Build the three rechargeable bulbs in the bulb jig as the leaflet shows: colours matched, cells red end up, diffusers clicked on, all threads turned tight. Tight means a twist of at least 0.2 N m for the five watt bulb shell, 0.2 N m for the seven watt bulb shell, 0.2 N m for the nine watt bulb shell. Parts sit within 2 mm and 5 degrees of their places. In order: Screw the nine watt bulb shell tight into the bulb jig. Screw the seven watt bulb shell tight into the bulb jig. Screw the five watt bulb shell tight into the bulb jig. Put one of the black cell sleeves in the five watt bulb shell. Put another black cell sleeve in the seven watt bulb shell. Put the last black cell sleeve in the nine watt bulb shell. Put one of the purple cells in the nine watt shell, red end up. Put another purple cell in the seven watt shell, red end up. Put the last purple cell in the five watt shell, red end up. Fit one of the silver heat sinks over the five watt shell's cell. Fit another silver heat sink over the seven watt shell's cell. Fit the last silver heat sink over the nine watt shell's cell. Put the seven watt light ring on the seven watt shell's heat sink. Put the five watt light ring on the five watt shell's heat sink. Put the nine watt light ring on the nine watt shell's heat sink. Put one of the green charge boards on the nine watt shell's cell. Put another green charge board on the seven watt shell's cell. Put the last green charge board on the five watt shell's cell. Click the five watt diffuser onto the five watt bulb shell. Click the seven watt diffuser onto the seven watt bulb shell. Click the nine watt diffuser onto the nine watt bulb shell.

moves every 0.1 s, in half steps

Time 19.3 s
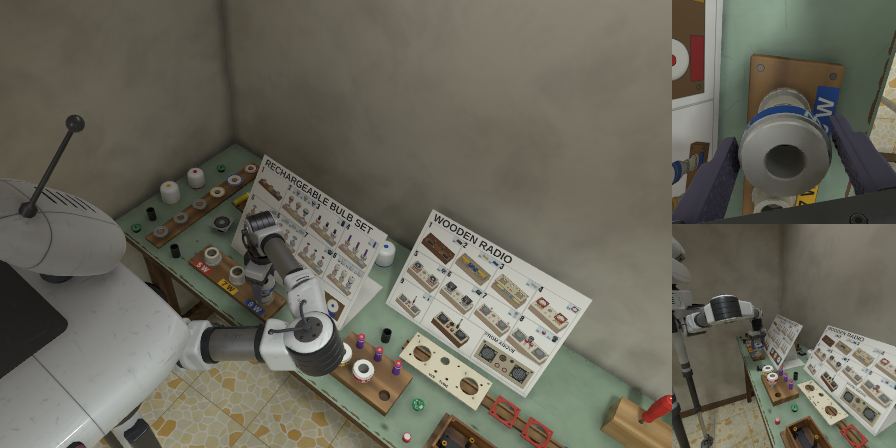C548 R471779449500600500468500405067e503704366

R500500500500454500500e506520499
R498500501500412500500
R498500501501394502500
R500500500501392502500
R500500500500392500500
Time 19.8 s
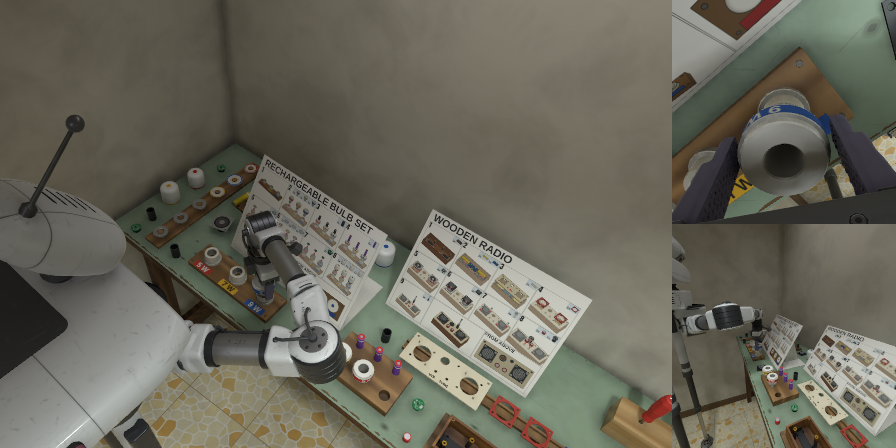C548 R471779449500600500550500413067e505710366

R500500500500390500500e507530500
R500500500500390500500
R500500500501392502500
R498500501501392502500
R500500500502392499500
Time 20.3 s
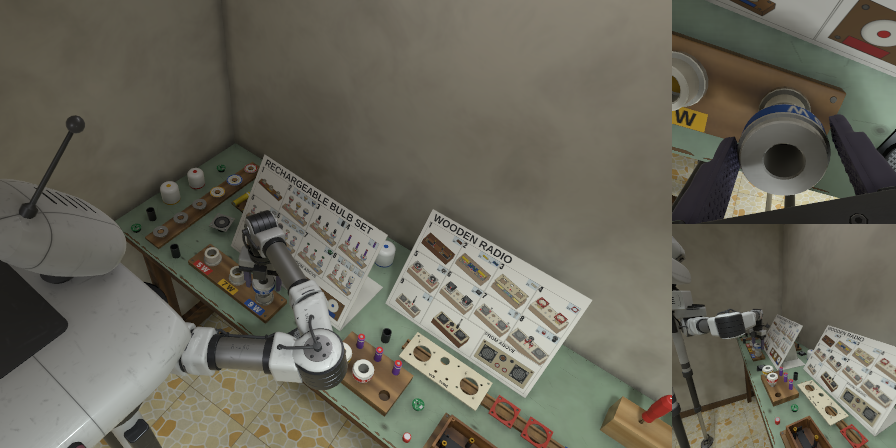C548 R471779449500600500600500498067e506717366

R500500500502390499500
R500500500500390500500e505530501
R500500500500392500500
R498500501500400500460
R500500500500436500460
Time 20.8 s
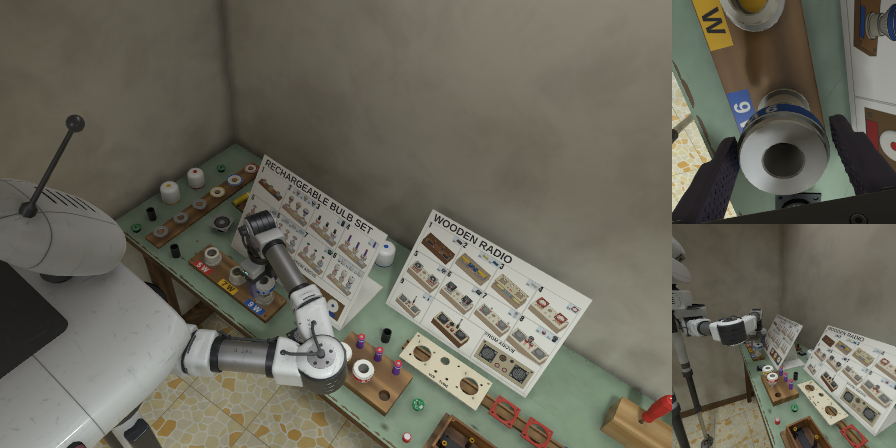C548 R471779449500600500559500581067e507724366

R500500500500478500460
hold
R501500502500500500490
R501500502500500500490
R501500502500500500490
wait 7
R501500502500548500500
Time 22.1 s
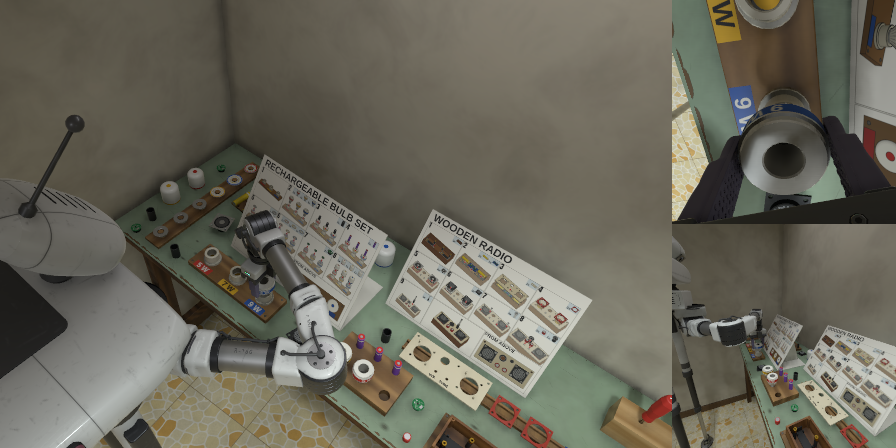C548 R471779449500600500555500584058e507724366

R501502502500594500500
R501502502500610500500
R501502502500612500500
R501502502500614500500
R500502500500614500500
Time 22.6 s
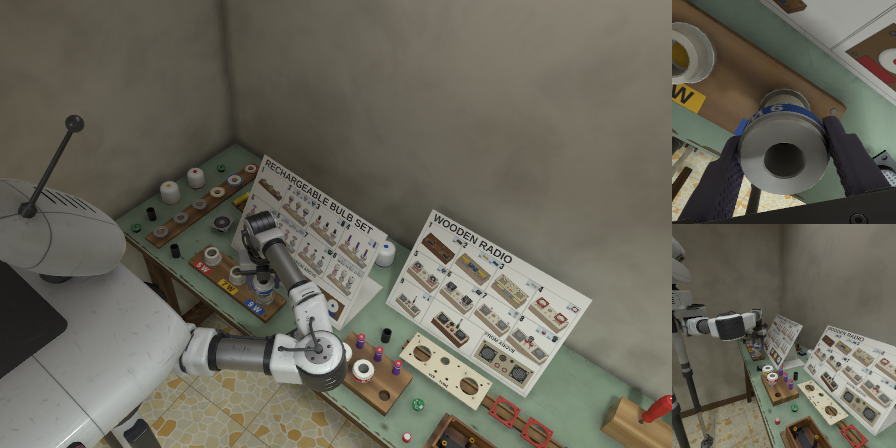C548 R471779449500600500600500502058e507718366

R500502500498612501500
R500500500498612501500
R500500500498612501500e495480503
R500500500498608501500
R500500500498594501500
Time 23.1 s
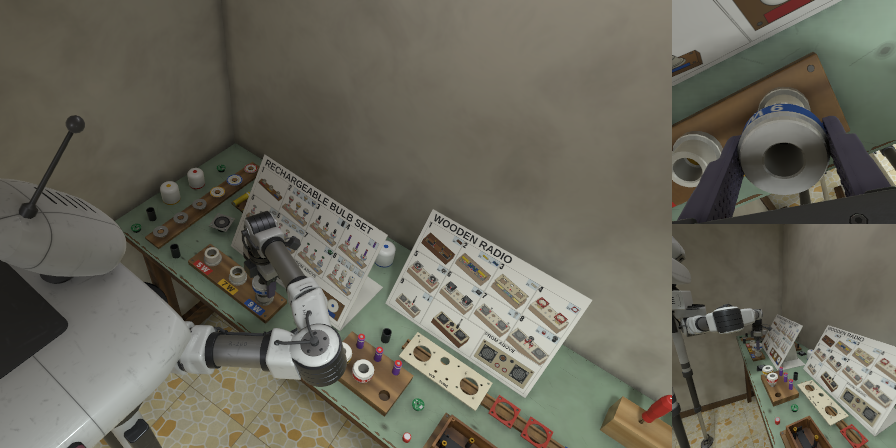C548 R471779449500600501552501415058e505712365

R500500500497578499500
R500500500497572499500
R500500500498570501500
R500500500498572501500
R501500502500570500500e497486502
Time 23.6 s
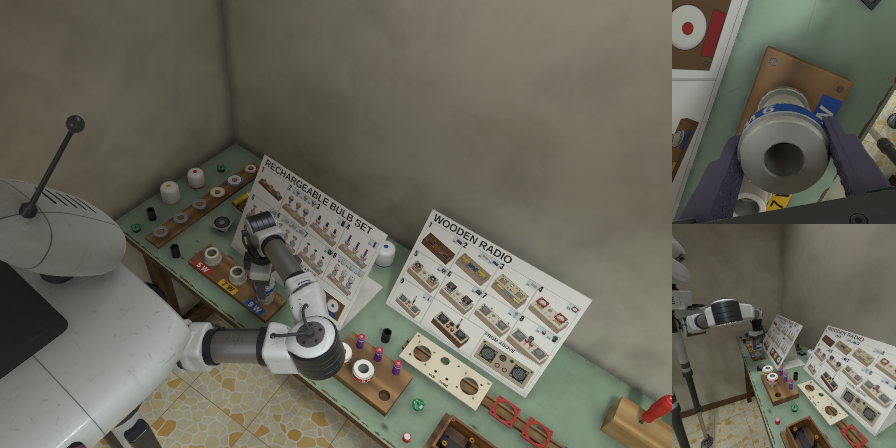C548 R471779449500600500487500401058e504706366

R501500502499544498500
R501500502499522498500
hold
hold
R501500502500504500510
hold
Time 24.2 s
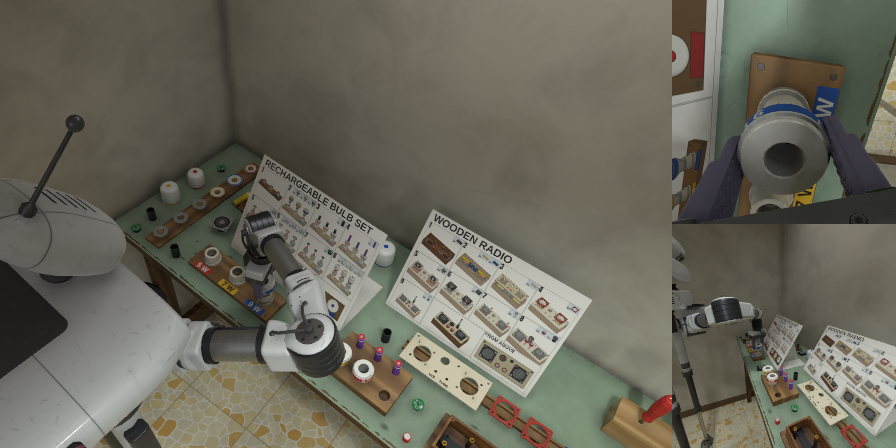C548 R471779449500600500470500405058e504705366

hold
hold
hold
hold
R500486500
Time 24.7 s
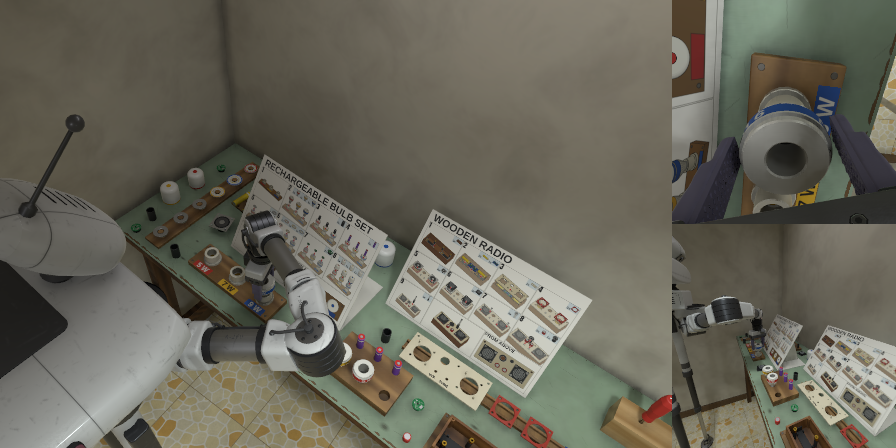C548 R471779449500600500468500405068e504705366

R502468499500498500504
R502444496500484500500
R509428492500468500500
R526438478500450500500
R547458458501434502500e493532437
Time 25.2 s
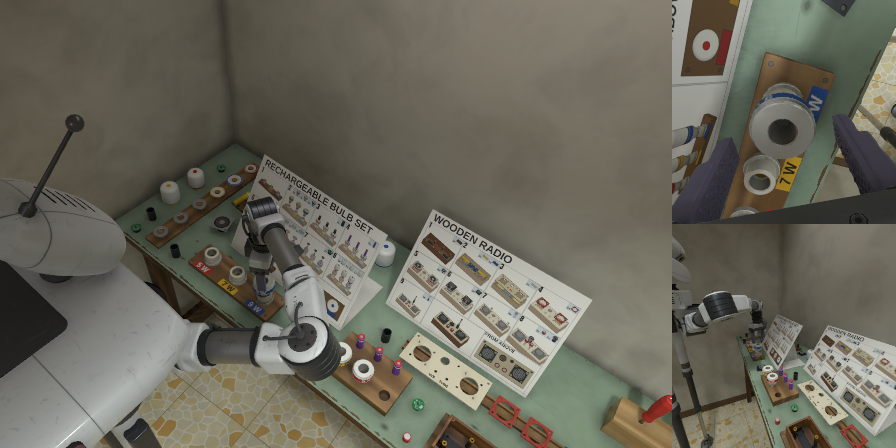C548 R474765447501600500491500400072e501702361

R569480439501416502500e492558419
R581494425500406500500e486568409
R585500420500402500500
R588502421500400500500
R586502422499402498500
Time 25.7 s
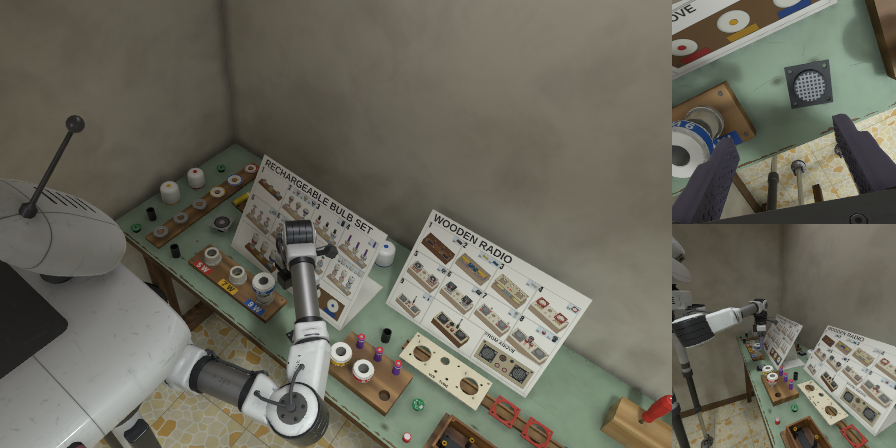C548 R495762427499600501570501428072e497718338

R586502422499404498500
R586502422500402500500
R584504423500404500500
R569520436499414498500e472504463
R552536454499428498500e471474466
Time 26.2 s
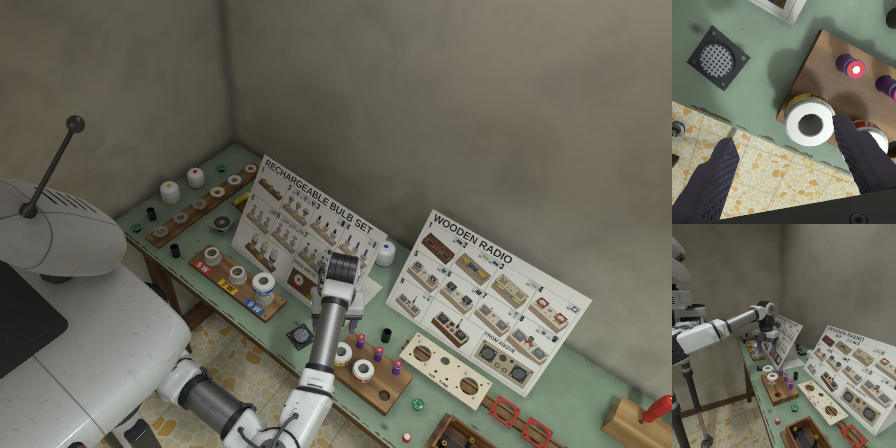C548 R517764407499600500600501508072e488728324

R530538473499448498500e482480481
R512532488500464500500e491502489
R503520498500482500500
hold
hold
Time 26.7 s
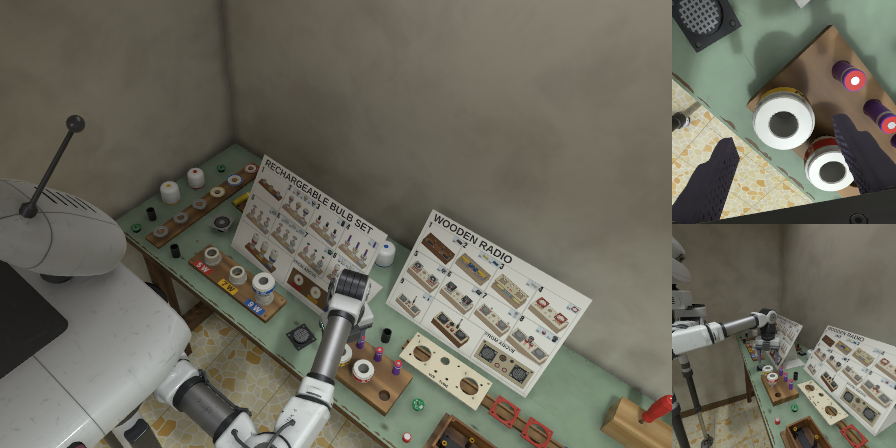C548 R521771403500600500593500536072e486726321

R499514498
R501532497
R501546497
R499552498500498500500
R500548500
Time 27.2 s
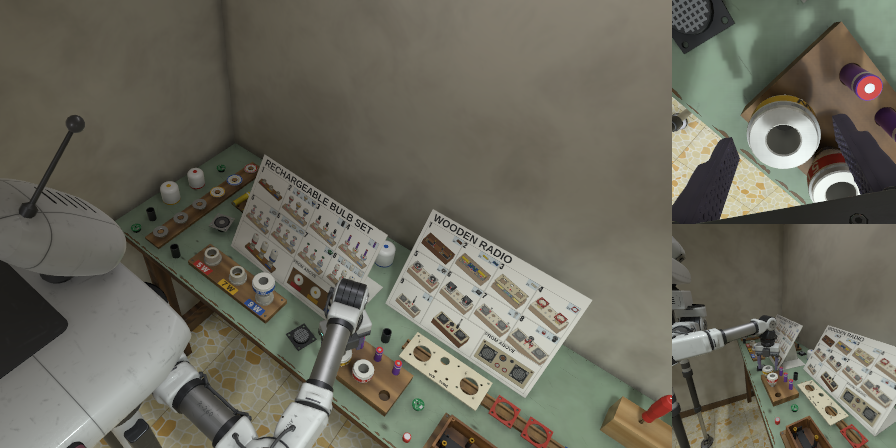C548 R521778403500600500593500536072e486730320

R500536500
R500520500
hold
hold
R500498500500500500460
R500500500500500500460
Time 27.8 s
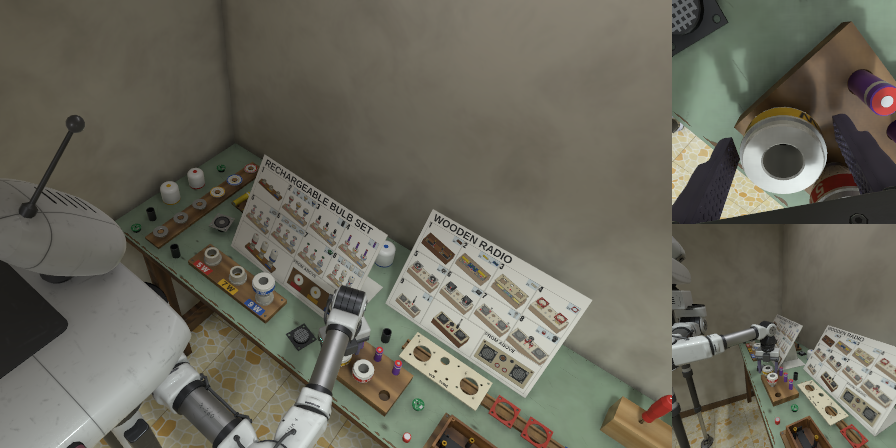C548 R521785403500600500593500537072e485733320

R500500500500500500460
hold
hold
hold
R500500500500500500460
R500500500500500500490
R500500500500500500490
R500500500500500500490
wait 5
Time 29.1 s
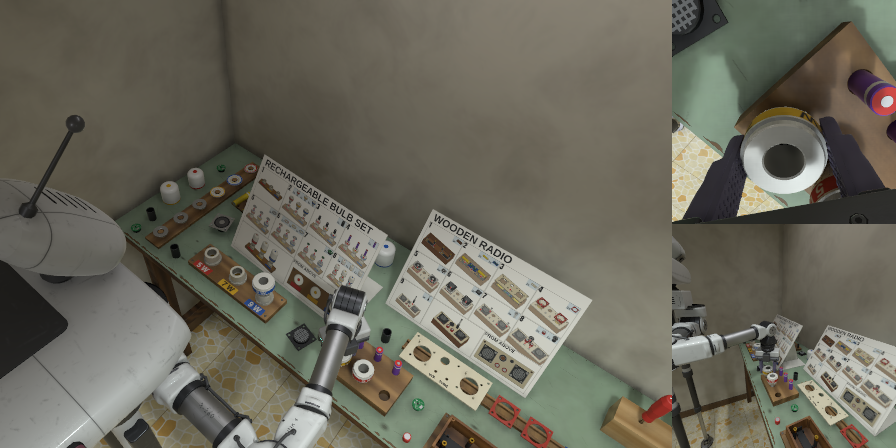C548 R521785403500600500593500537053e485733320

R500484500
R500464500
R500434500500496500500
R498408501500486500500
R488392512500458500500e501430509
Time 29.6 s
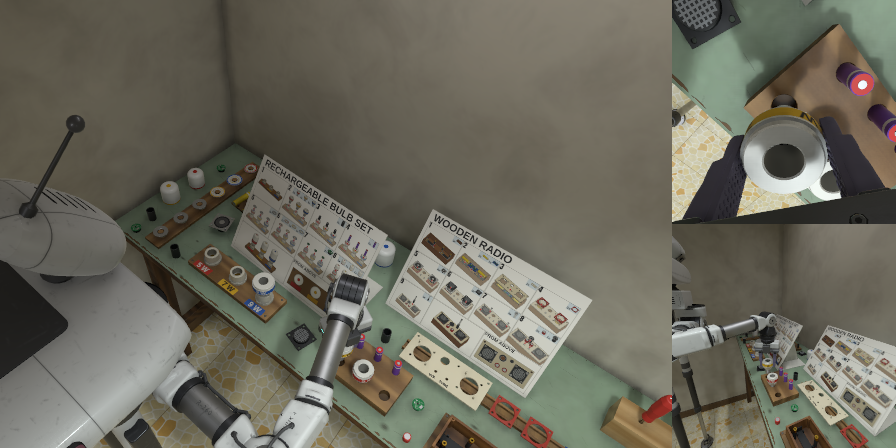C548 R521771403500600500591500541053e485726321

R472392528500428500500e498406517
R447416552500414500500e506416529
R426446571501412502500e523458542
R412476584499410503500e540488556
R406494590499408503500
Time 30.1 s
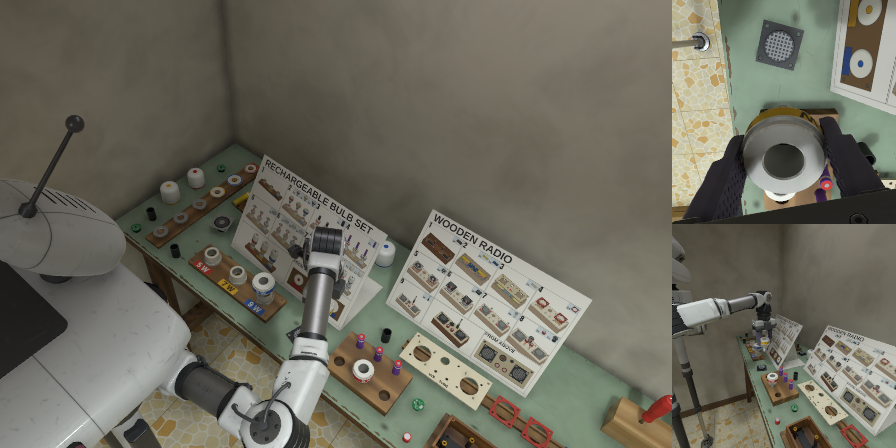C548 R505752418500600500536500593053e490710331

R405500591501408502500
R404500589503410501500
R404500589501410502500
R405500591500410500500
R405502591500408500500
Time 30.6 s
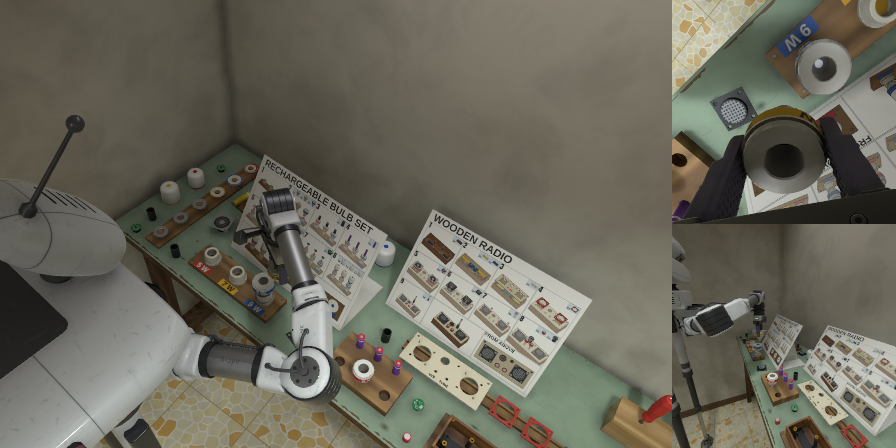C548 R479752443500600499452501588053e504711358

R406502590501408502500
R409510586501412502500
R415522580501414502500e504512625
R434546562501422502500
R456566540503432501500
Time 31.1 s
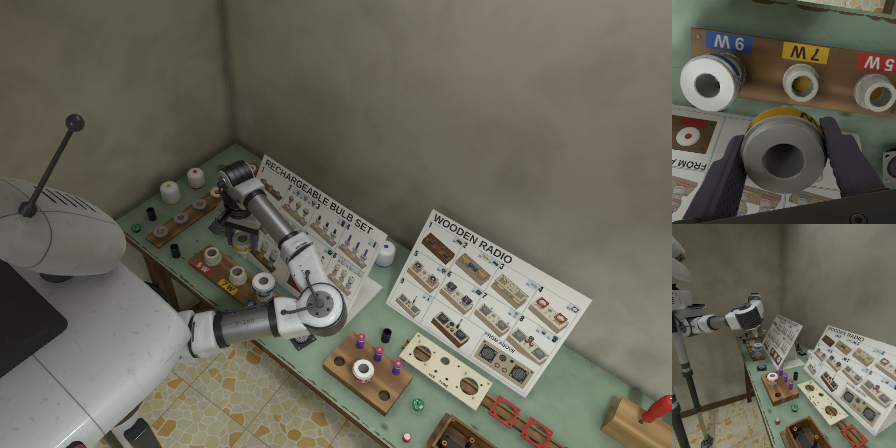C548 R456757464500600499403500524053e507715392

R479562519503450501500
R492542507500468500500
R498520501500486500500
hold
hold
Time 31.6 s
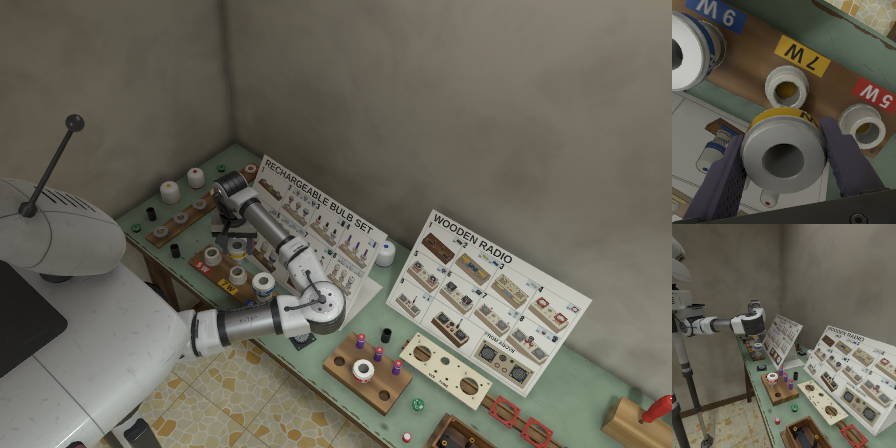C548 R453767467500600500400500498053e507722396

R502500499500500500500
hold
R499502498
R496510493
R493520488
R495526487
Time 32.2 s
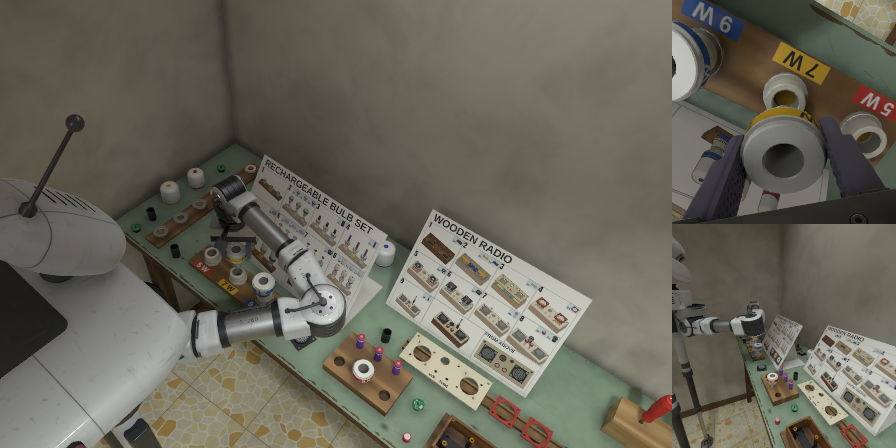C548 R452770465500600500400500498053e508723396

R496528489
R496526493
R499524498
R500522500
R500520500
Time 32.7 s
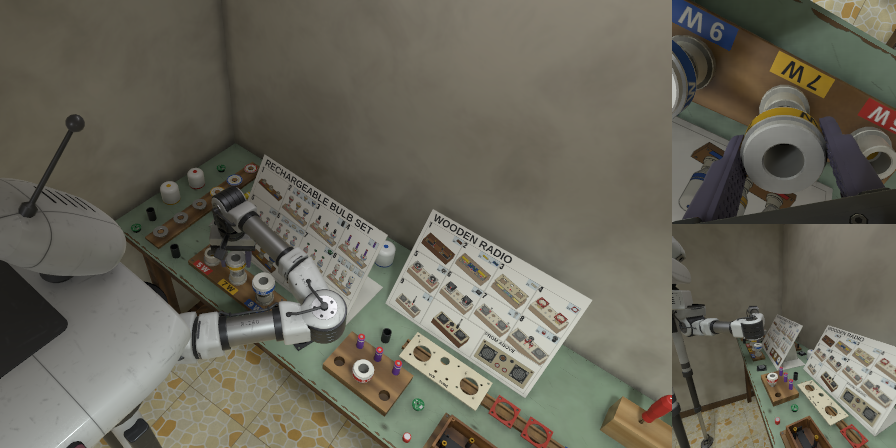C548 R452777464500600500400500498053e508727394

R500512500
hold
hold
R500502500500548500500
R500502500500598500500
R500502500500618500500
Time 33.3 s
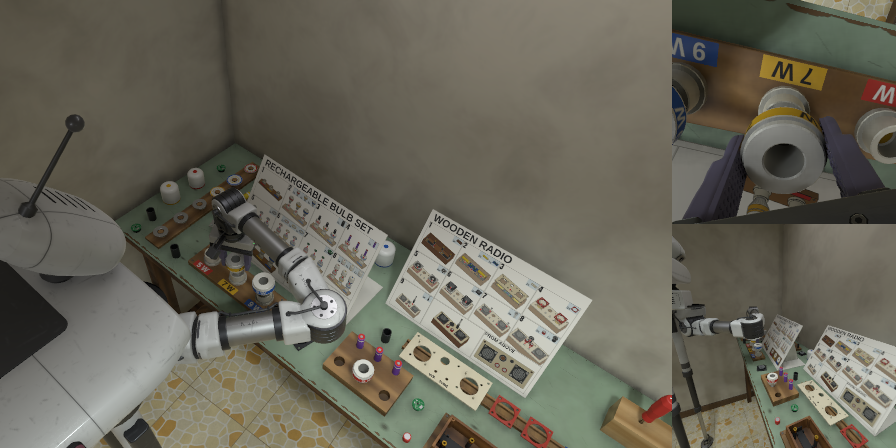C548 R452778464500600500406500533053e508726394

R500502500500618500500
R500502500499618498500
R500502500499618498500
R500502500499618498500
R500502500499618498500
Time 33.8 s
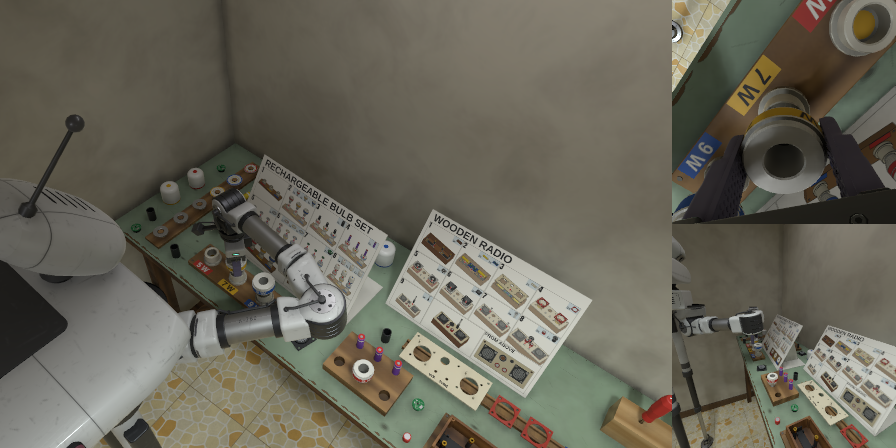C548 R451778464500600500477500597053e507720393

R500502500499618498500
R500502500497618499500
R500502500497618499500
R500502500497616499500
R501502502497616499500
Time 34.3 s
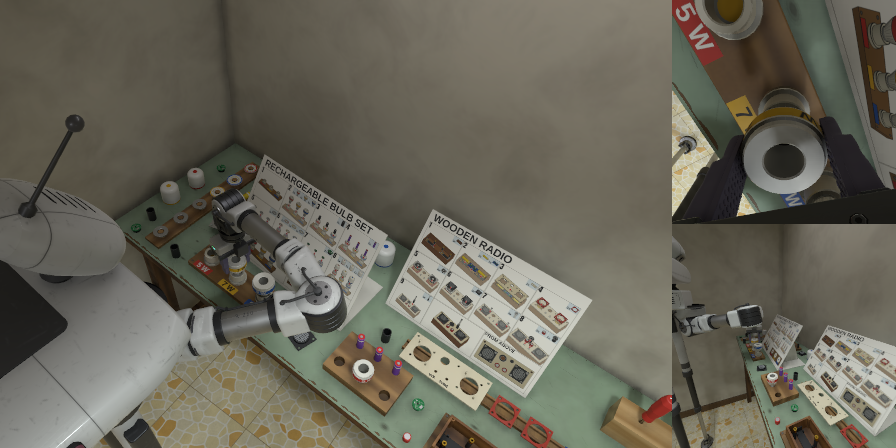C548 R451778465500600501583500555053e506712393

R501502502498618501500
R503502501498618501500e493478500
R503502501500618500500
R503502501500618500500
R503502501500618500500e497492499
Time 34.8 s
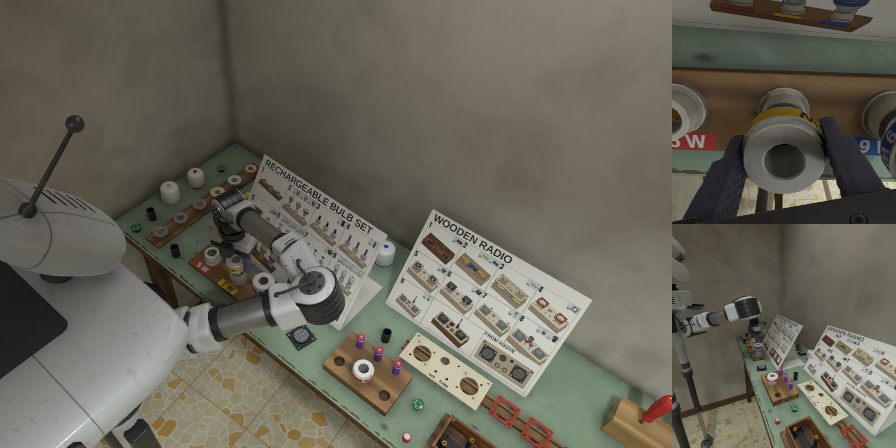C548 R451778465500600500587500450053e504704393

R503502501500618500500e501508502
R503502501500618500500
R502502499500618500500e500504500
R502502499500610500500e503514501
R502502499500570500500
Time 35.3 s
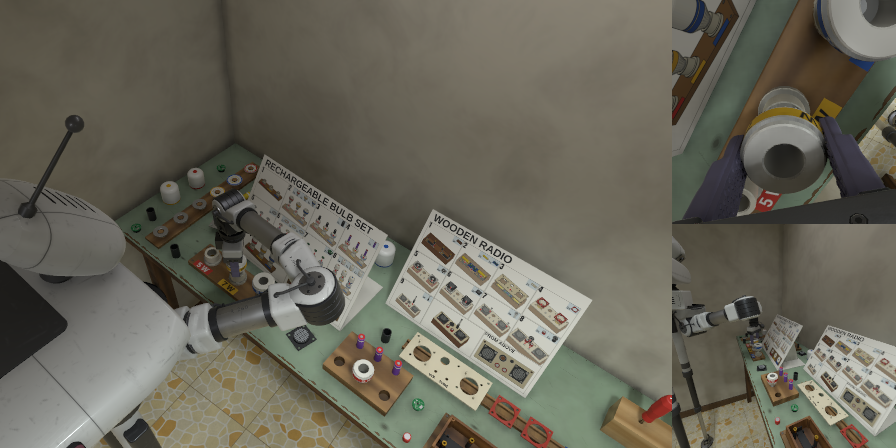C548 R451778465500600501496501400053e504705392

hold
hold
hold
R503502501500500500510
hold
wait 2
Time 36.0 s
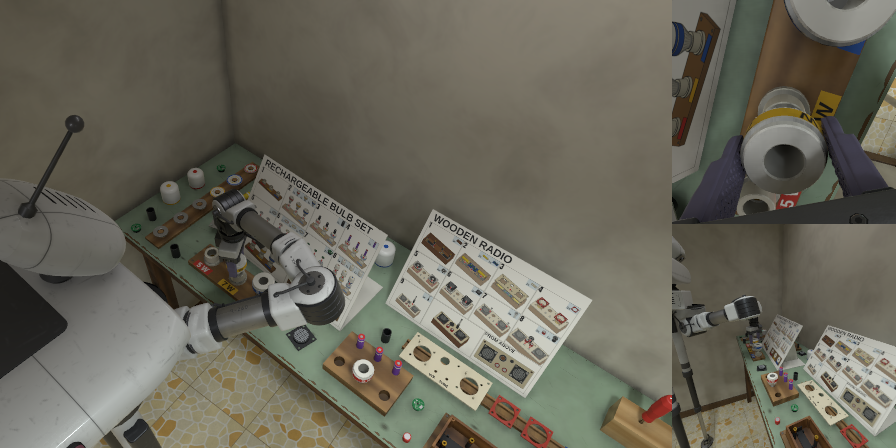C548 R452779464500600501485501401063e504705392

hold
hold
R500500500500472500500
R500500500500426500500
R500500500500394500500e508530502
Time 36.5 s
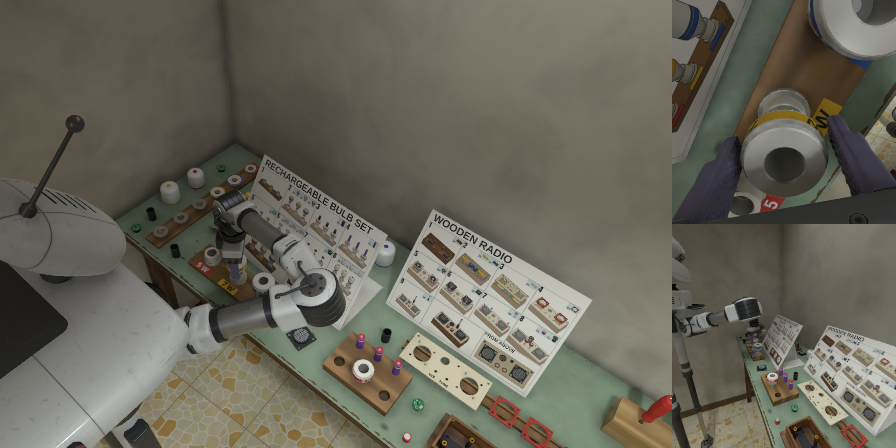C548 R452779464500600500511500401063e505707392

R498500501500384500500
R497500499500382500500
R500500500500382500500e509532499
R500500500500382500500
R500500500500382500500
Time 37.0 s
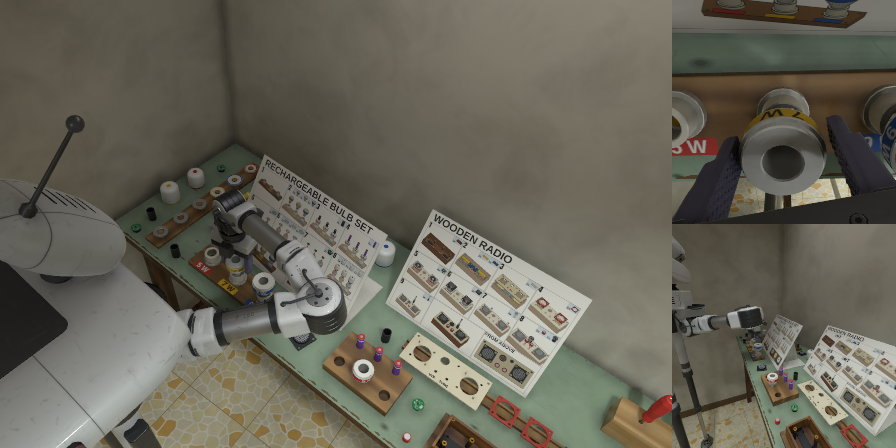C548 R452779464500600500594500465063e507715393

R500500500500382500500
R500500500501384502500
R498500501501384502500e504530502
R500500500500382500500
R499500498500382500500
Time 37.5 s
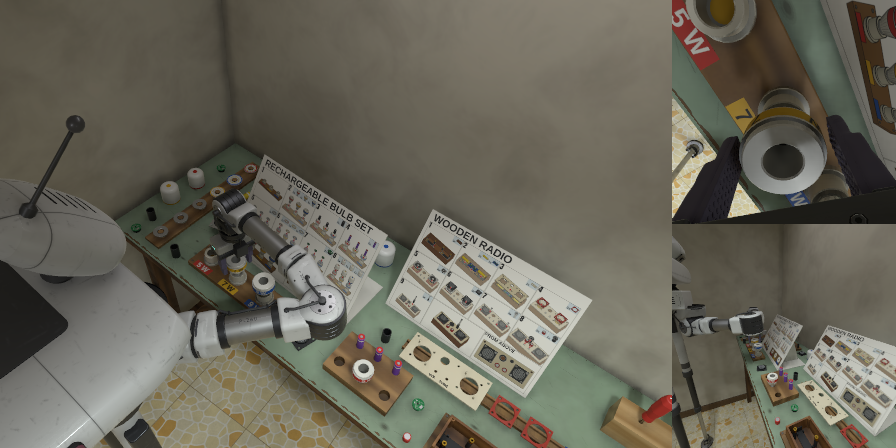C548 R452779465500600500573500568063e508722394

R500500500500382500500
R498500501500382500500
R498502501500382500500e502522503
R500500500500382500500
R500500500499382503500
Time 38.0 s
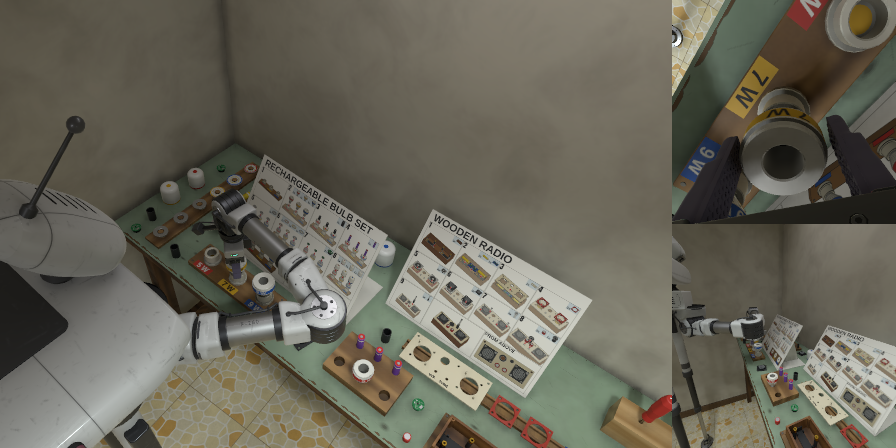C548 R451779465500600500471500596063e508727394

R500500500498384501500
R500500500500384500500
R498500501501382502500e501520502
R500500500501382502500
R500500500500408500460
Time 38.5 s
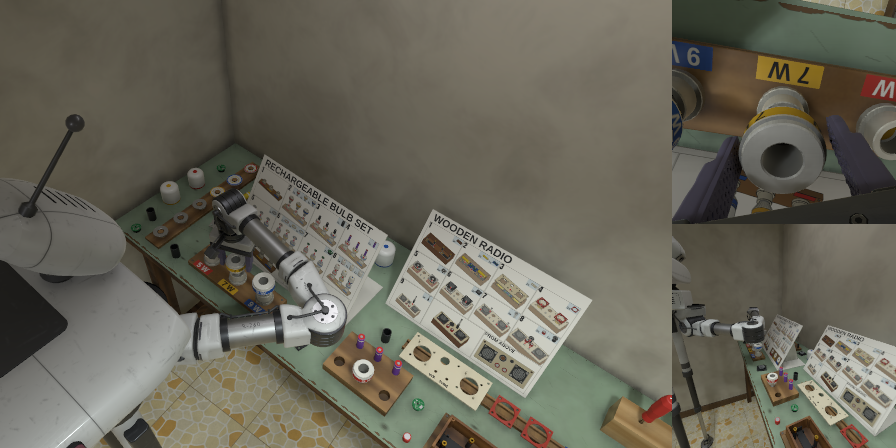C548 R451779465500600500401500517063e508732395

R499502498500456500460
R500500500500490500460
R500500500500500500460
R498500501500500500490
R498500501500500500490
R498500501500500500490
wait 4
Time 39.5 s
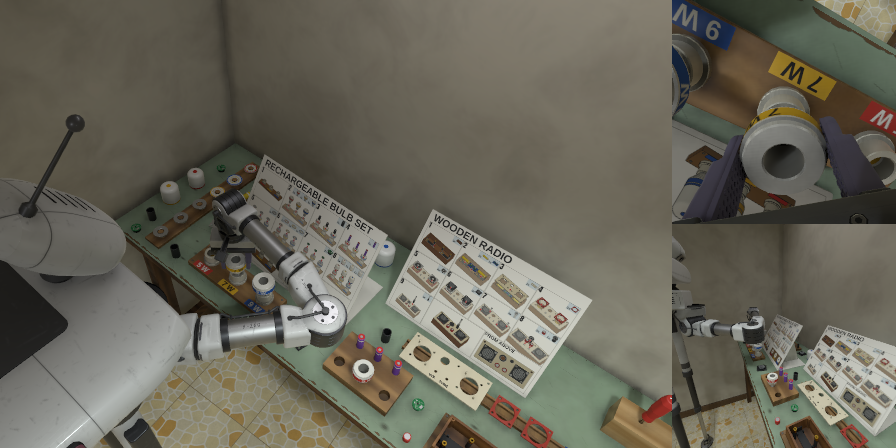C548 R452779464500600500400500497054e508732395

R498500501500550500500
R498500501499600498500e502490499
R498502501499618498500
R498502501499618498500
R500502500499618498500
